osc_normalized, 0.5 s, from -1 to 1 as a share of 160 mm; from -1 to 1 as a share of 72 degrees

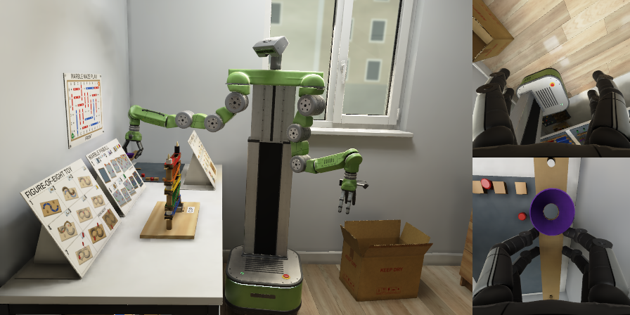R 25 -816 887, 7 -9 -99, 17 -98 10, 34, tips 18 -25 146, 18 26 146, -18 24 146, -18 -26 146. L 245 397 740, 0 0 -100, 91 -41 0, 126, tips 18 74 147, 18 -74 147, -18 -74 147, -18 74 147. Base. Camera 1960 -26 1350, -97 -9 -22, -10 99 4

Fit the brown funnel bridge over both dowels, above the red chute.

[0.349, 0.100, 0.761, -0.001, 0.001, 0.050, 0.70, 0.000, -0.009, 0.001, 0.000, 0.006, 0.000, 0.000, 0.006, 0.000, 0.000, 0.000, 0.000, 0.000, 0.000, 0.000, 0.000, 0.000, 0.000, -1.00, 0.000, 0.000, 0.000, 0.000, 0.000, 0.000, 0.000, 0.000, 0.000, 0.000, 0.000, 0.000, 0.000, 0.000, 0.000]
